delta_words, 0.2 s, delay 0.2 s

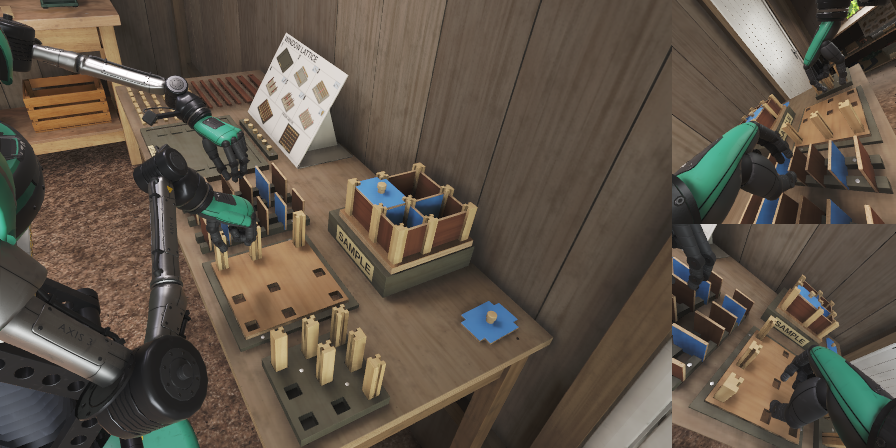R -156 574 668, 2 100 2, 90 -2 44, 18, tips 15 23 124, 15 70 126, 7 43 74, -10 40 66, -21 39 60. L -203 565 896, 29 94 -19, -80 35 49, 18, tips 15 -30 124, 24 -63 125, 6 -64 125, -10 -40 66, -21 -39 60. Base. Camera 703, 4 61 79, 100 -6 0

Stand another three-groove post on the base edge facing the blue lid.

R right 70 up 3 near 75 tipnear 1 ccw 2 close 1t500500500i500500500m500500500l500500500 L right 0 open 1t500500500i500499500r500500500l499500501 B500500500
